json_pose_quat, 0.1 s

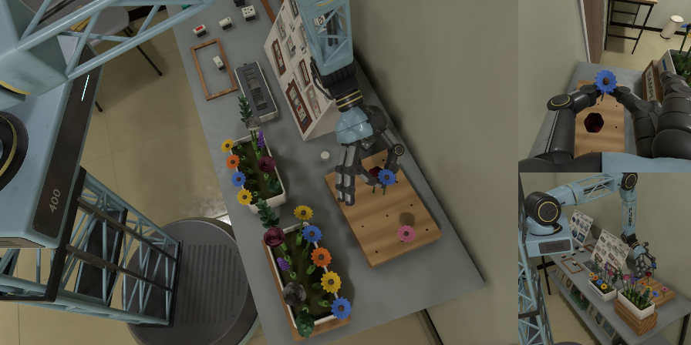R 706 125 237, 38 -76 -53, -89 -46 1, 0, tips 0 -13 175, 30 101 174, 0 10 178, -30 100 174. Camera 568 -251 1094, -16 42 -90, 99 4 -16
{"arm": {"position": [0.706, 0.125, 0.237], "rotation": [0.257, 0.749, -0.453, 0.410], "gripper": 0.000, "thumb": [0.000, -0.013, 0.175], "index": [0.030, 0.101, 0.174], "middle": [0.000, 0.010, 0.178], "ring": [-0.030, 0.100, 0.174]}}

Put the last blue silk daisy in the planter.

{"arm": {"position": [0.657, 0.149, 0.264], "rotation": [0.261, 0.746, -0.438, 0.428], "thumb": [0.000, -0.010, 0.174], "index": [0.030, 0.100, 0.174], "middle": [0.000, 0.005, 0.175]}}
